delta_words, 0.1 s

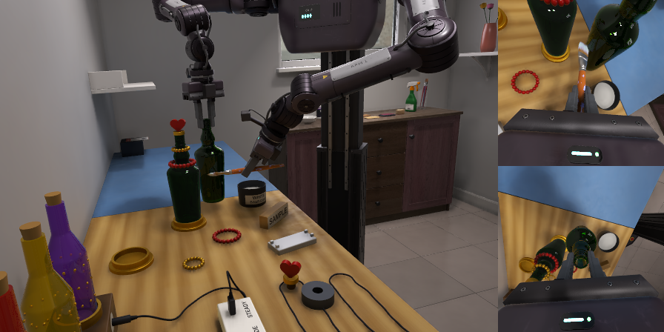R -134 162 1061, 0 100 1, 82 0 57, 26. L -22 291 987, -54 79 28, 19 -20 96, 10. Base. Camera 429, -2 27 96, 100 6 0

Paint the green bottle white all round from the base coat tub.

R up 2 near 1 tipnear 1 close 26 L down 21 away 3 cw 1 close 10 B500500500
